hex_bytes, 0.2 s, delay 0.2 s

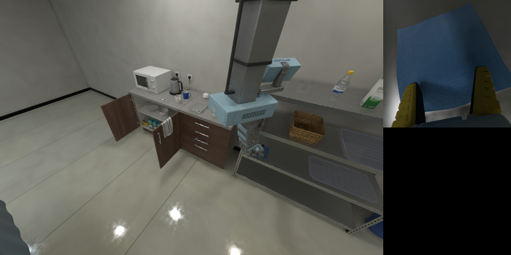R 803 1310 1154, 34 81 49, 82 0 -57, 92. Base. Camera 1816, 0 62 78, 100 0 0

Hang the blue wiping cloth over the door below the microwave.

7FA8067F77EF7EC7FA471800800800
